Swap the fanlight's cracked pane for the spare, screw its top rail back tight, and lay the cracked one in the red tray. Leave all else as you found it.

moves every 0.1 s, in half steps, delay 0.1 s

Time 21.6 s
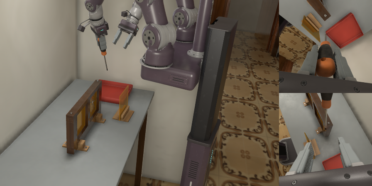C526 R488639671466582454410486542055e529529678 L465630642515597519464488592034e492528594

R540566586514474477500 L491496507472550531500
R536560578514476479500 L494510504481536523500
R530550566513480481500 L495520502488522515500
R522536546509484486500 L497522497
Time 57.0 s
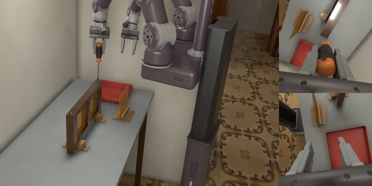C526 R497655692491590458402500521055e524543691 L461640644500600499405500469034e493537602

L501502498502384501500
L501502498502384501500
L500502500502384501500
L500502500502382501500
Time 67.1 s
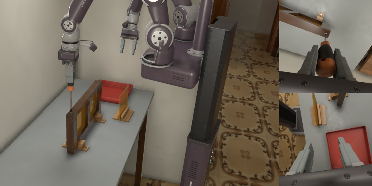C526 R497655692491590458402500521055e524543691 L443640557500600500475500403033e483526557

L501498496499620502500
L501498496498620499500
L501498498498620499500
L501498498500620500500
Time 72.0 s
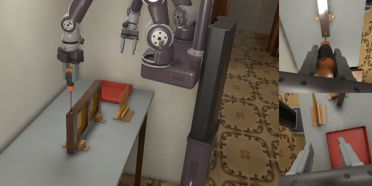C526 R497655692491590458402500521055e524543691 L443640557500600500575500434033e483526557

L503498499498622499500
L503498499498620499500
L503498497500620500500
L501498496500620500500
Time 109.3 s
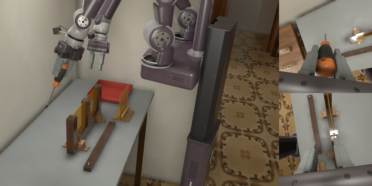C526 R459650616491590458402500520035e503539640 L435628539464593493563530572033e498519551

R482550557
R493554533
R499546515
R503528503
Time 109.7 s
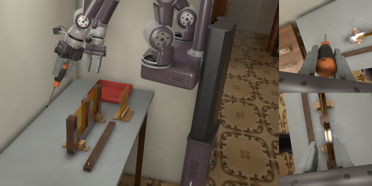C526 R457659622492590458402500520035e498548645 L435628539464593493563530572033e498519551

R504512501
hold
hold
R502498501
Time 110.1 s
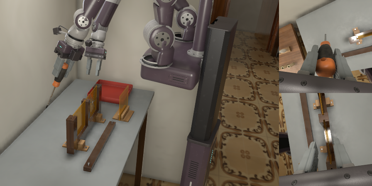C526 R457661622491591459402500520035e498549645 L435628538464593493563530572033e498518551

R501506498500500500497
R501520496
R501544490500502500496
R500568483
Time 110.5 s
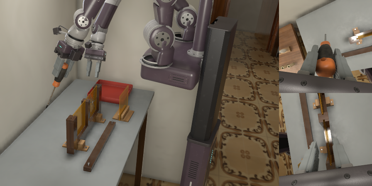C526 R457666621491591459402500521028e496553645 L435628538464593493563530572033e498519551

R498584480
R499592485
R500586489
R501578496
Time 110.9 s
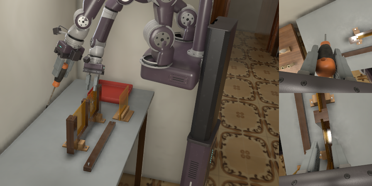C526 R456684617492591459402501521028e491569642 L435628538464593493563530572033e498519551

R502558501499500502497
R502536501499500502497
R502516501
hold
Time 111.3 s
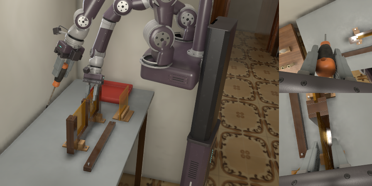C526 R456693617491591458402500521028e490578642 L435628539464593493563530572033e498518551

hold
hold
R504498501500500500475
hold
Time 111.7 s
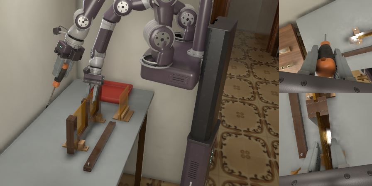C526 R456693617491591459402500521008e490578642 L435628538464593493563530572033e498519551

hold
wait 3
R502492501
R502484501
R502464501
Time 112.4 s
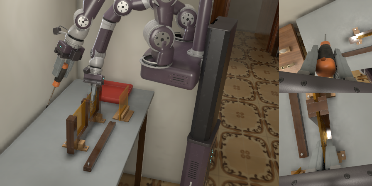C526 R456693617491591459402500521008e490577642 L435628538464593493563530572033e498519551

R504446501
R503428503
R502416501
R502408501
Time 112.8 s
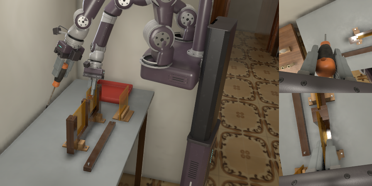C526 R456681617491591459402500521008e492564642 L435628538464593493563530572033e498518551

R502410501
R502412501
R502416501
R502434501
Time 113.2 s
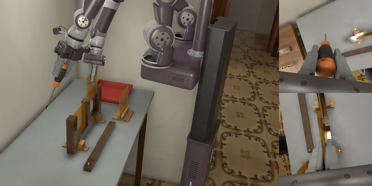C526 R456663617491591459402500521008e498549642 L435628538464593493563530572033e498519551

R502454501
R502476501
hold
hold
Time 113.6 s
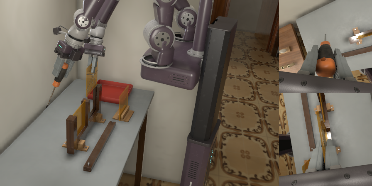C526 R456655617491591459402500521008e500545642 L435628538464593493563530572033e498519551

hold
R506488508504490501500
R509478518507476505500
R512466534513454507500
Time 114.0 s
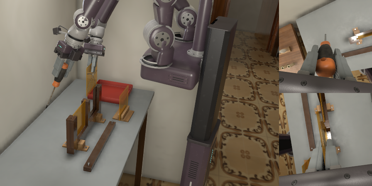C526 R456654618493591460401499516008e500544642 L435628538464593493563530572033e498518551

R516462552516434508500
R520468577521418507500
R523478597523406508500
R527488609522402503500
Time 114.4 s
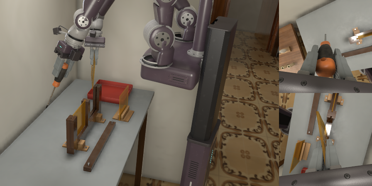C526 R459647630505596471406495466008e502540646 L435628538464593493563530572033e498519551

R527494616523400502500
R527498617520400498500
R525498617517400493500
R525498617516398491500
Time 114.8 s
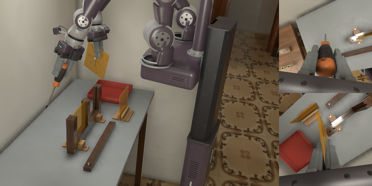C526 R464647654518598493452502412008e502541652 L435628539464593493563530572033e498519551

R525498617515400486500
R524496619514400484500
R524496619514400479500
R524496619513400475500
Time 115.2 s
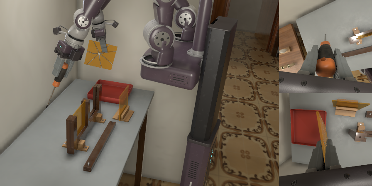C526 R469646678524595518523512403008e502542658 L435628539464593493563530572033e498518551

R523496616512402470500
R520500611511402468500
R517510601512402466500
R514528581513404464500
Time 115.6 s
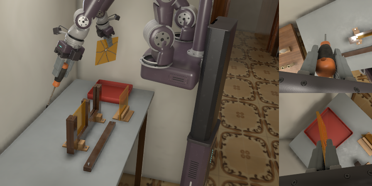C526 R473647702522588542582506443008e503544664 L435628539464593493563530572033e498518551

R509546560511406462500e483534519 Le502500501
R503564539512406460500
R500580523514406460500
R498592512515406458500
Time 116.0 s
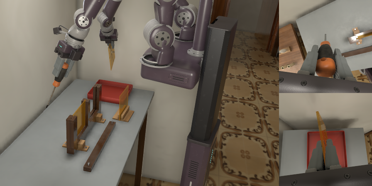C526 R474660715508577563596478515008e499554667 L435628539464593493563530572033e498519551

R497594508517408457500
R500596506520408456500
R500598506520410454500
R500592506522420457500
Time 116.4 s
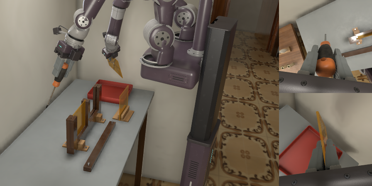C526 R472680717487568572557446562008e496574670 L435628539464593493563530572033e498519551

R501582504520430462500
R499560502516448472500
R503538499510466482500
R503516499505484491500
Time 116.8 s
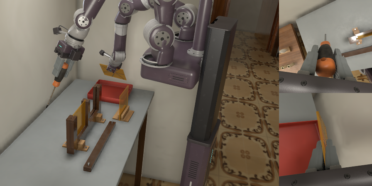C526 R472694718472564572518430569008e497588673 L435628539464593493563530572033e498519551

hold
hold
hold
hold
R503510499
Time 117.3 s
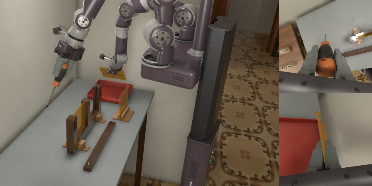C526 R472694718472564571515430569008e497589673 L435628539464593493563530572033e498519551

R503526499
R503544499
R503554499
R504554499
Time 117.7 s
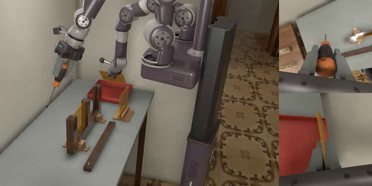C526 R472703718472564572515429569008e498598673 L435628539464593493563530572033e498519551

R503544499
R503528497
R503516497500498500510
R503506499500498500508e495508502
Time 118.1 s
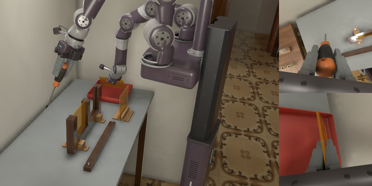C526 R472710718472564571515429569018e499605672 L435628539464593493563530572033e498519551

R503502499
R501508490498500499503
R497516480496500501511e496506492 Le484488497
R497526473493500502500e496518486
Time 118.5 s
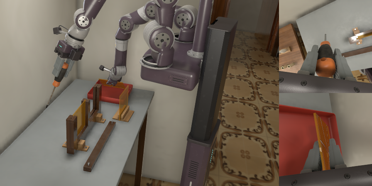C526 R471713716472565570515431570027e497607671 L436628539464593493563530572033e498519551

R495530471490500503506e498520487
R497530471486500504500e501516492
R497526473484500503500e501510496
R497526478482500504500e504506499
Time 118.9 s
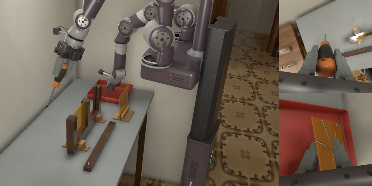C526 R470719710470570564516437576033e497610669 L435628539464593493563530572033e498518551

R499526478479500505500e506504506
R498518480477500505500e505496515
R498512482475500504500e507490517 Le500500500
R499506485475500506500
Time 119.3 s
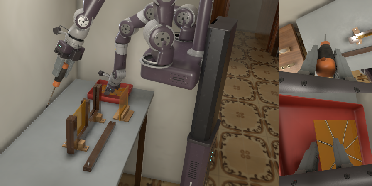C526 R469724706468579553518451585033e499610671 L435628539464593493563530572033e498518551

R500504487473500505500
R500502487475500506500
R500498487479500505500
R500496487487498502500
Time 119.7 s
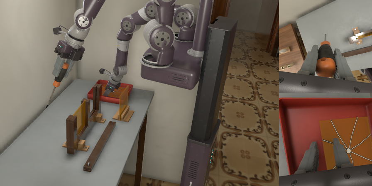C526 R469725703465585538520467592033e501607676 L436628539464593493563530572033e498519551

R498494487
R500494489
hold
hold
